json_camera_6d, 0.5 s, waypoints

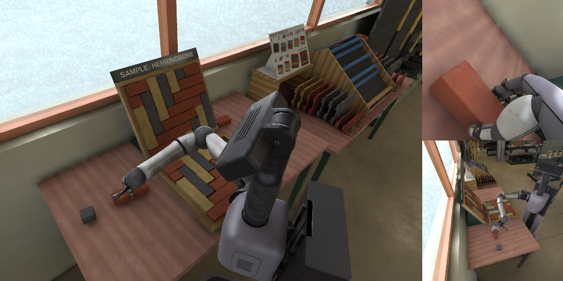R -345 216 1070, -5 75 67, -59 -56 58, 43, tips 14 12 105, 17 67 106, 3 67 106, -11 67 102. Base. Camera 1720, 6 -75 -66
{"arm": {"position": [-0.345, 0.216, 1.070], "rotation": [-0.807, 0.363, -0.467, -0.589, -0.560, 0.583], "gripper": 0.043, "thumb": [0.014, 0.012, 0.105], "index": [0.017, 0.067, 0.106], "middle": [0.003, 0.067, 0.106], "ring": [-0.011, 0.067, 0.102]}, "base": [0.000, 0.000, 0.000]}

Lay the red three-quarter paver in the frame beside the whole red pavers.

{"arm": {"position": [-0.343, 0.190, 1.047], "rotation": [-0.807, 0.361, -0.467, -0.588, -0.562, 0.581], "gripper": 0.028, "thumb": [0.014, 0.043, 0.096], "index": [0.017, 0.049, 0.103], "middle": [0.004, 0.057, 0.103], "ring": [-0.010, 0.063, 0.101]}, "base": [0.000, 0.000, 0.000]}
